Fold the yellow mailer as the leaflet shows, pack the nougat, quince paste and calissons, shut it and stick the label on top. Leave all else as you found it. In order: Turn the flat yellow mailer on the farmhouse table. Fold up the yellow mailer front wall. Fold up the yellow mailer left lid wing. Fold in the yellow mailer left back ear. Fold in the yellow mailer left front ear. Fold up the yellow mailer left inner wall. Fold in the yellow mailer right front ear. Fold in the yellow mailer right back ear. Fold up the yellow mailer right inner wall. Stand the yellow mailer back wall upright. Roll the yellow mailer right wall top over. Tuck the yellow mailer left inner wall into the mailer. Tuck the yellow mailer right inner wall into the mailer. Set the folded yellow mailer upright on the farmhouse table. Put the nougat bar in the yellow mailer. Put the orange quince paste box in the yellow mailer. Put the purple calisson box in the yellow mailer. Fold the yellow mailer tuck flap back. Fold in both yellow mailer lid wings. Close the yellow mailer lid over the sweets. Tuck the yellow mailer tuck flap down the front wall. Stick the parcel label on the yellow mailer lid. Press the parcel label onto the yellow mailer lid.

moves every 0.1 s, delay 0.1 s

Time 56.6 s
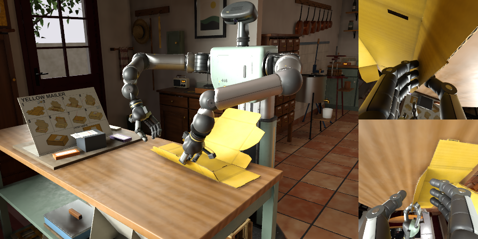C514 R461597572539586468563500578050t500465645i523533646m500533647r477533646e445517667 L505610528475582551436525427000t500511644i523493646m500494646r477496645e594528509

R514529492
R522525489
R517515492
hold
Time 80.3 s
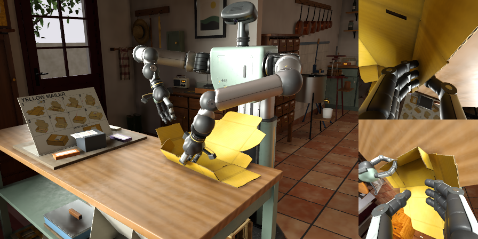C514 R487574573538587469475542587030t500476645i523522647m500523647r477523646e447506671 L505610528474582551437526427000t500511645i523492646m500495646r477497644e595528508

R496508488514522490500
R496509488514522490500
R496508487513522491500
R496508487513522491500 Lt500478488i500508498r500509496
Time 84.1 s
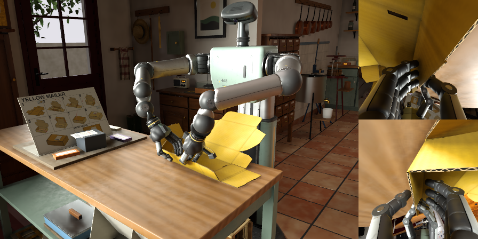C514 R490608542552582476570476567028t500476645i523522647m500522647r477523646e453527633 L505610528475582552436527428000t500511645i523492646m500494646r477497644e594528509

R503500503501504499500t500505500i500495500m500495500r500496500 Li500499500r500499500
R501499501t500505500i500495500m500495500r500496500 Lt500501500m500499500
Rt500505500i500495500m500495500r500496500 Li500499500m500499500r500499500
Rt500505500i500495500m500495500r500496500 Lt500503500i500496500m500496500r500496500
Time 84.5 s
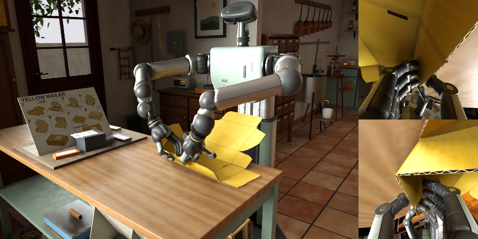C514 R491608543552582475573474564017t500482645i523516647m500516647r477518646e452529635 L505610528475582552437527427003t500514645i523491647m500493646r477496644e594528509

Rt500505500i500494500m500495500r500496500 Lt500507499i500491500m500490500r500490501
Rt500505500i500494500m500495500r500496500 L502497499t500511499i500487499m500487500r500486501
Rt500505500i500494500m500495500r500496500 L506487492499500501500t500512500i500488500m500486501r500484502
Rt500501500i500499499m500495500r500496500 L511476484t500512500i500488500m500487500r500485501
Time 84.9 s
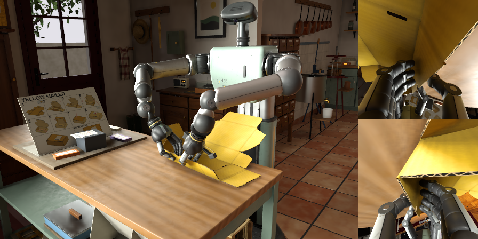C514 R491608543552582475573474564006t500487645i523511647m500511647r477513646e452529635 L506609528475582552436526427020t500521645i523482646m500483646r477486645e595528508

Rm500495500r500496500 L516472481498500501500t500512500i500489500m500488500r500486501
Rt500499499m500495500r500496500 L522475481497502502500t500510500i500490500m500489500r500488501
R501500501i500499500r500495501 L534480479493505505500t500506500
R501501501m500500499r500495500 L545486478490507507500m500496500r500496500
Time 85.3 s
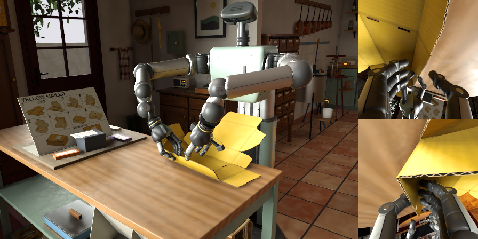C514 R491608543552582475573474564002t500486645i523511646m500506647r477509646e452529635 L513598518473583549434521428046t500533645i523469647m500470647r477470647e602521506

R501502501t500502499m500498499r500500499 L548489477490507508500
Rt500511496i500495498m500494498r500497498 L544494476491506507500
R501501501t500520491i500491496m500490496r500493496 L533507473493505505500
Rt500524487i500488494m500487494r500490495 L521520473495503502500
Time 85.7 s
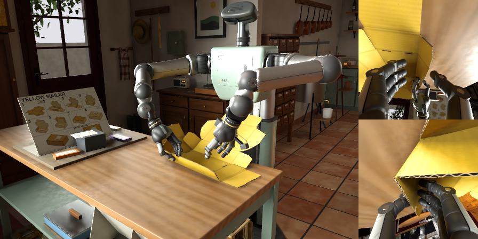C514 R492609543551582475573474564000t500487644i523510647m500505647r477506646e452529635 L533595507467586539426503433050t500534645i523467647m500467647r477467647e624518504

Rt500521488m500486493 L509529481
Rt500521489i500488495m500485493 L499533494
Rr500494497 L490532511500500500500
L486527521
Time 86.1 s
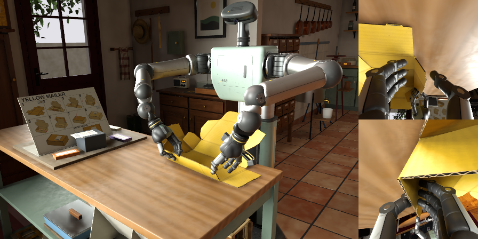C514 R492609543552582475572474564000t500490644i523509646m500506647r477502644e452529634 L535608500467587538425500434050t500534645i523467647m500467647r477467647e625522504

L490515516
hold
hold
L501499501
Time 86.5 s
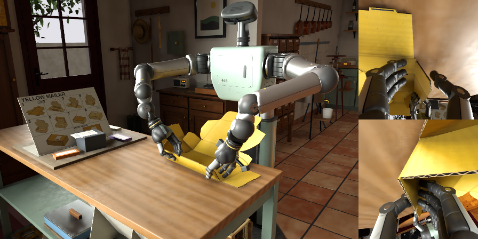C514 R492609543552582475572474564000t500490644i523509646m500505647r477503644e452529634 L532614506467587538425500434050t500534645i523467647m500467647r477467647e623526504

hold
L500499502
L499499502e496498500
Le495497499
hold
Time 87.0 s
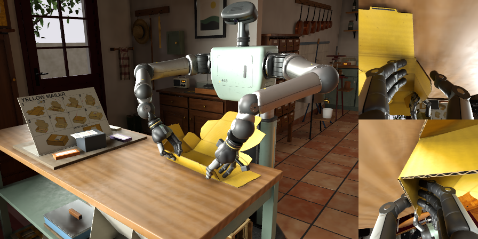C514 R492609543552582475572474564000t500490644i523509646m500506647r477503644e452529634 L532614506467587538425500434050t500534645i523467647m500467647r477467647e623526504

hold
hold
L509490512501496499500
L517482523503491497500
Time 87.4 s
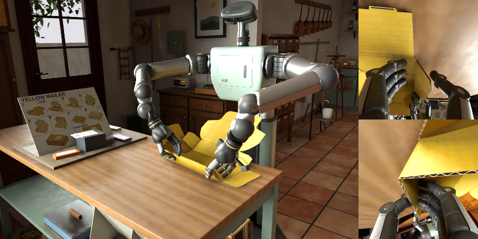C514 R492609543552582475572474564000t500490644i523509646m500506647r477503644e452529634 L532614506467587538425500434050t500534645i523467647m500467647r477467647e622525504

L516479531505488495500
L507482536506487494500
L495485538506486494500
Rt500520489i500490495m500484492r500492496 L485489537506486494500
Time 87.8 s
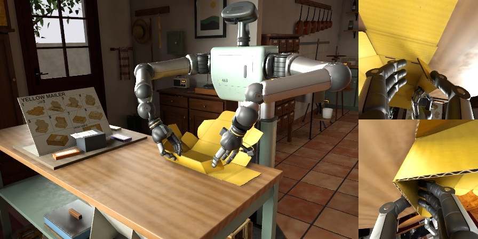C514 R492609543552582475572474564000t500490644i523508646m500506647r477504644e452529634 L537605520466587537440510421051t500535645i523467647m500467647r477467647e633524505

L476495533506488494500
L472496526505490495500t500499500e472502498
L485480512e485491498
L503463498500501502500e507484499
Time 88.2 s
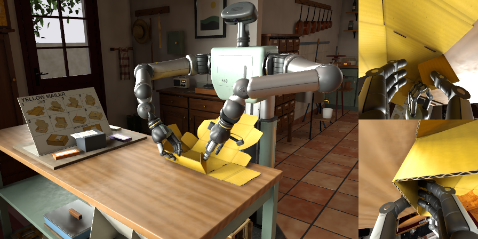C514 R492609543552582475572474564000t500490644i523508646m500505646r477503644e452529634 L528602532467587537455520413050t500535645i523467647m500467647r477467647e626526504

L515467493497508509500t500499500e525488504
L521483494494514515500e537498504
L522493493493517518500
L522496493493519519500
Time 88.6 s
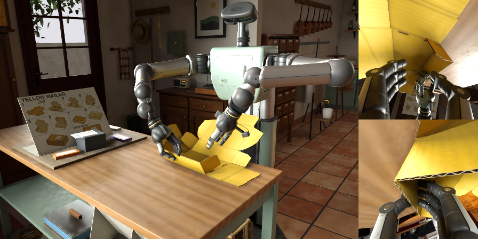C514 R491609543552582475573474564000t500490644i523508645m500505646r477503644e452529634 L534591529459583537441507419050t500534645i523467647m500467647r477467647e636521505

L523497493492519519500t500501500
L523497494492518519500
L522497494492518519500
L522498494492519519500
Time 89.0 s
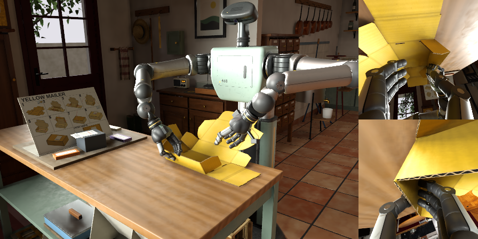C514 R491609543552582475573474564000t500490644i523508645m500505646r477503644e452529635 L543589526447574542423479440050t500535645i523467647m500467647r477467647e653523510

L522497493492519520500
L522497493492519520500
L522497494492519519500
L521497494492519519500
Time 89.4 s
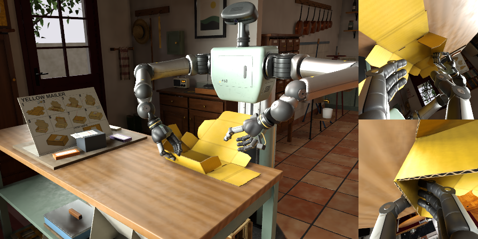C514 R491609543552582475573474564000t500490644i523508645m500505646r477503644e452529634 L553588522441562551420450467050t500535645i523467647m500467647r477467647e665525515

L521497494492519519500
L521499495492518519500
L521505500493516516500
Rt500519490i500491497r500491496 L521513506495513512500
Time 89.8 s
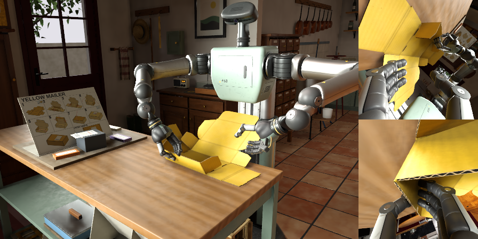C514 R491609543552582475572474564000t500490644i523508645m500505646r477503644e452529634 L562588520440551562432426495050t500535645i523467647m500467647r477467647e668525518

L521524515497508508500
L521534522
L520538526
L519537526
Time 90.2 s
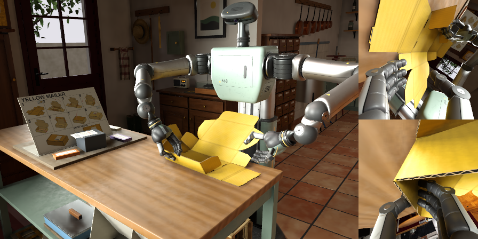C514 R491609543552582475572474564000t500489644i523508646m500505646r477503644e452529634 L572600527442547566440420503050t500535645i523467647m500467647r477467647e671527520

L511523517
L504508506499500500500
hold
hold
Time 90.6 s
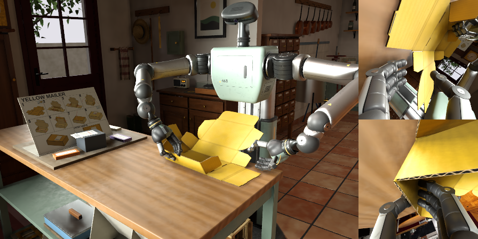C514 R491609543552582475572474564000t500489644i523508646m500505646r477503644e452529634 L576608532441547566440420504050t500535645i523467647m500467647r477467647e674529522

L492502515501497499500
L483504528502495498500e500500500
L478502530501496498500
L477497522501497498500
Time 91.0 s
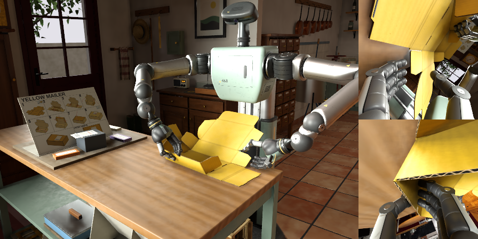C514 R492609543552582475572474564000t500489644i523508646m500505646r477503644e452529634 L571609540440547564438421500050t500535645i523467647m500467647r477467647e674529522

R500501501 L480493507504494492500
L484489492507490485500
L486489488508489482500
L487491489507488482500
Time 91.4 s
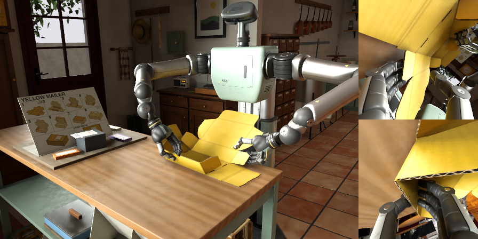C514 R491609543552582475572474564000t500489644i523508646m500505646r477503644e452529634 L564607541440551562430430490051t500535645i523466647m500467647r477467647e671529520

L487493490504489483500i500501500
L487494492501492485500
L485493498493500490500
L483490505485507495500m500501500
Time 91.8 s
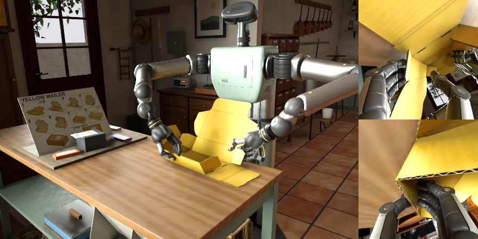C514 R491609543552582475573474564000t500489644i523508646m500505646r477503644e452529634 L558604536447564555416452475051t500535645i523467647m500466647r477466647e666528516

L482488512482511498500
L482487519481514500500
L483489526482516501500r500503500e470489485
L484492533483517501500r500504500
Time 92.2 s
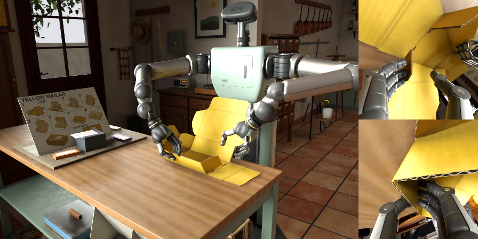C514 R492609543552582475572474564000t500489644i523508646m500505646r477503644e452529634 L551600542457578545413450504050t500535645i523467647m500467647r477465647e657525511

Rr500490494 L486499538485517501500
L488502536486516501500r500505500
Ri500494497r500489494 L501489512491510501500
L513474484496505501500r500505500
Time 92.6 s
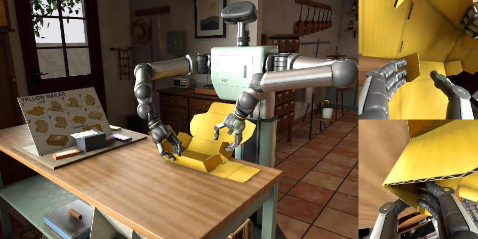C514 R491609543552582475572474564000t500489644i523506645m500505646r477504644e453529634 L546599555465586536419453535050t500535645i523467647m500467647r477466647e641522506

L516475464497507502500
L512483453496511504500r500501500
L508488448494512504500r500498500
R500500501499500501500 L506491449494512503500
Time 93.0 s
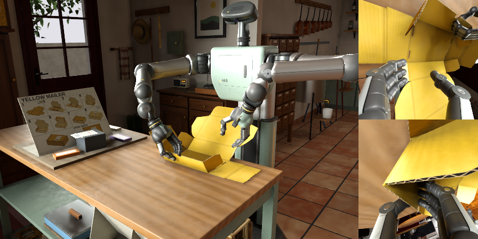C514 R492609543552582475572474564000t500489644i523507645m500505646r477504644e453529634 L551590538466587535426452548050t500535645i523467647m500467647r477470647e649518508

R501496502497500502500 L508495451494511503500e498492501
R502491503496500504500 L512502455495510503500
R503486504494501505500 L518511461496507502500
R505484504493501506500 L523522466497504501500
